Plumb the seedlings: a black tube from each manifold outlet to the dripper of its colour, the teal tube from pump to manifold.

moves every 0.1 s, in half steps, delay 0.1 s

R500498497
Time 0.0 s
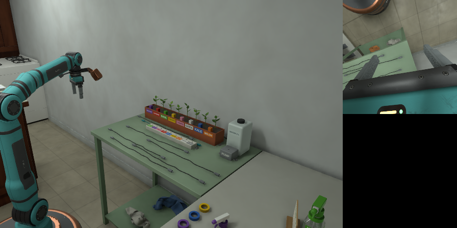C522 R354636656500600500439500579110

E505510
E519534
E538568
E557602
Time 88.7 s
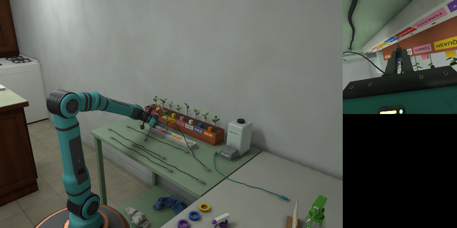C522 R497689652586550509490500599012

R532508503
R522502502
R512502499
R504502498
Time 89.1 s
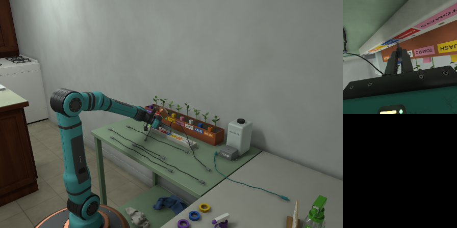C522 R503691653587549509490500599012

R500506498
R500512498
R498516498
R500520500
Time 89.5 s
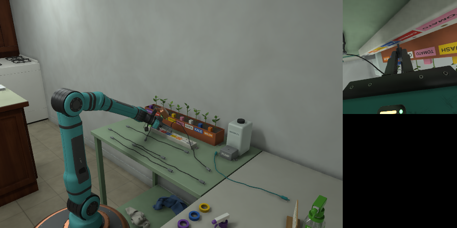C522 R503692653587549509490500599012

R502524500500500502500
R504526500499500506500
R504530498
hold
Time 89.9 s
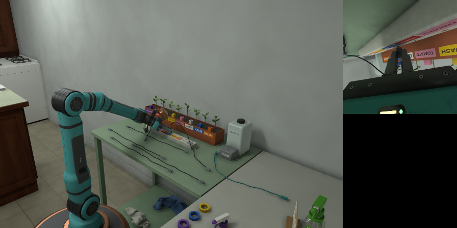C522 R503693653588547509490500599012

R504528498
hold
hold
R502508498498500504500
R500498498498500502500
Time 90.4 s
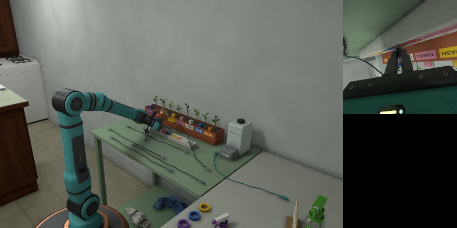C522 R503695653587548509490499599012

R500496498
hold
hold
R500496498500500500512
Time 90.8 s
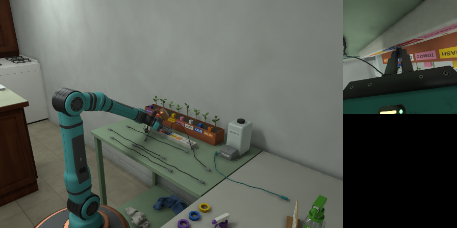C522 R503695653587549509490500599012

R498496498
R486488497
R468478495
R445460492500494504500
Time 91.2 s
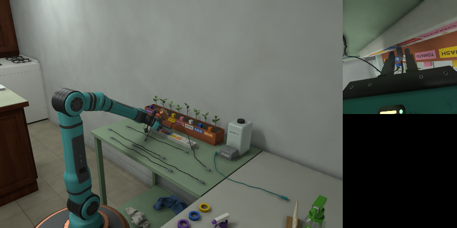C522 R502694653587549509490500599024

R424448492499486510500
R405434489498476520500
R393424487496468528500
R387420482492460531500
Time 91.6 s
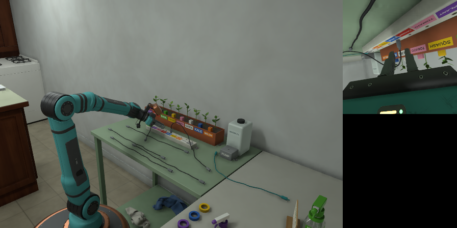C522 R488685651581556516480501598024

R397422474490456533500
R439440454486458531500
R487456433486460531500
R523476420485462528500
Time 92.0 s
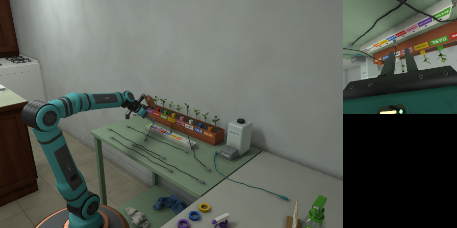C522 R473672645563571530456501590024

R542484418486462526500
R549492420483462525500
R559496422478460524500
R567500418475456526500
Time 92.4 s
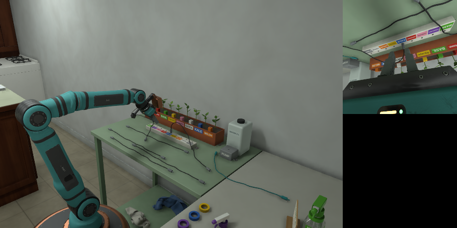C522 R480670631542584535436500577024

R573504415472452526500
R576506412468450525500
R578508412465450521500
R580508412462450519500
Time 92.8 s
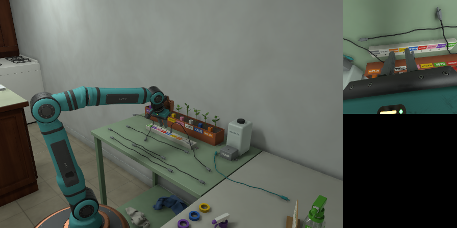C522 R494670616518594529416500554024

R582510415461450516500
R583512415458450514500
R584514413457450510500
R585514414456450507500
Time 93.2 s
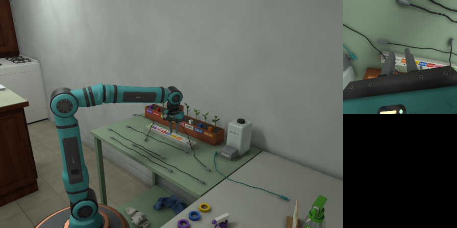C522 R509672600502600509403500525024

R588512413458450503500
R589512413458450502503
R591514413458452498500
R594516412458452495500
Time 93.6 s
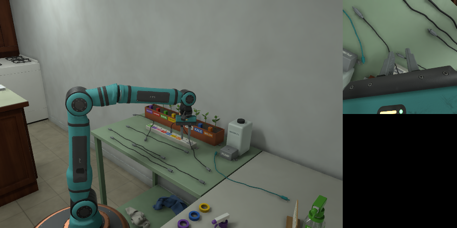C522 R525675584501599485400500494027

R597514409461454490500
R601514408464456488500
R595514414468462488500
R585514424473468487500
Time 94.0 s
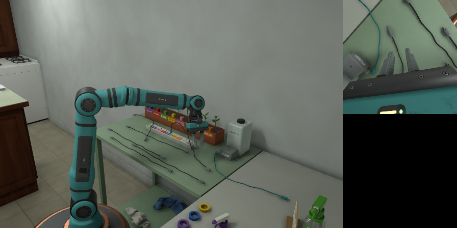C522 R543678568512593465406500467027

R565510443480476490500
R546506459486482492500
R527502477491488496500
R512498490
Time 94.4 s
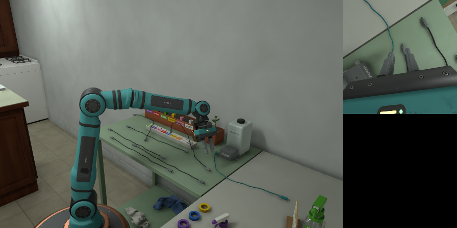C522 R554681557522588457412500453027

hold
R499496502499500497500
hold
hold
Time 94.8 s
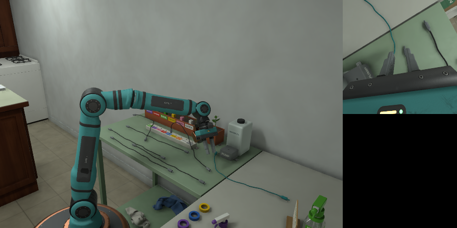C522 R555681557524587456412500452027

hold
hold
R496496503
R495496504
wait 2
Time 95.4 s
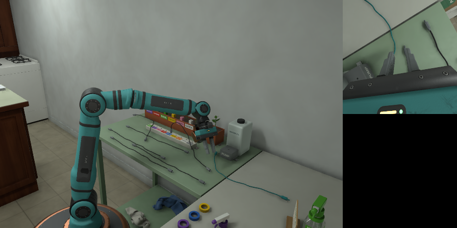C522 R555680557524587456412500452027

hold
R493520496500502500500
R490544492
R488576489500504500500
R489590487500506500500
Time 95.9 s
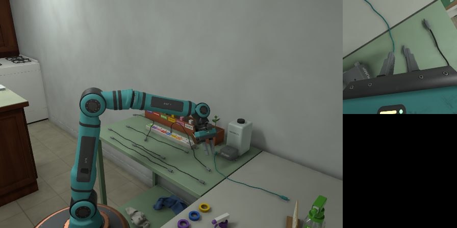C522 R555684557524587456412500453027

R489586490
R492568494
R495546497
R496530500
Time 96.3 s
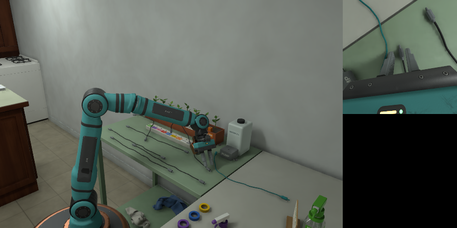C522 R553699555522587455411500455027

R497516501
R497506501
hold
hold
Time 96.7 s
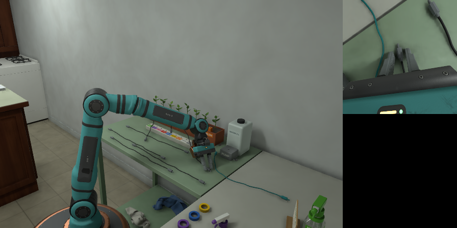C522 R553704555522587455411500455027

R497498501500500500473
hold
hold
hold
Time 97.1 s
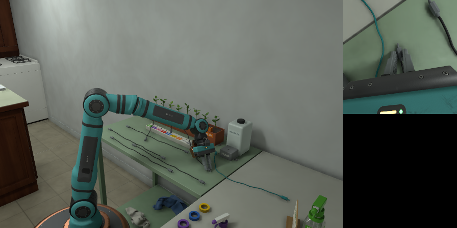C522 R553704555522587455411500455012

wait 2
R497484505502502501500
R495468513504504502500
R493450532513510504500
R488440552522518509500
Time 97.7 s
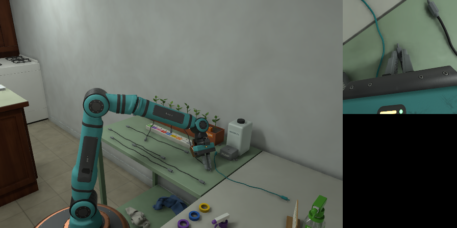C522 R553702556521587456410500456012

R486438573533526514500
R485440589541532516500
R485446595548536514500
R484450596553538513500
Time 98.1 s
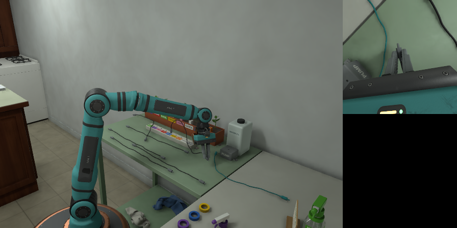C522 R551692567510595470405500469012

R482454592553540510500
R484458593554540507500
R484460591556540501500
R484462589556540498500
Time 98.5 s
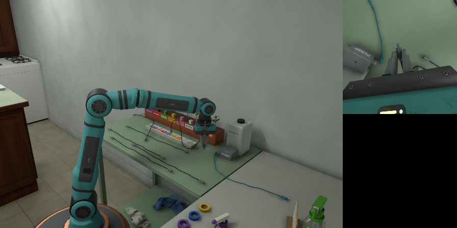C522 R548684584500600501400500493012

R483464588556538494500
R485464591556538493500
R487466592555540490500
R486466594554540486500
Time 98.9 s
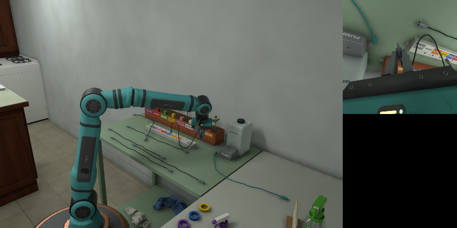C522 R546677601506594534402500517012

R486466596553540481500
R488466598550538478500
R492468603548538475500
R494472608546538475500
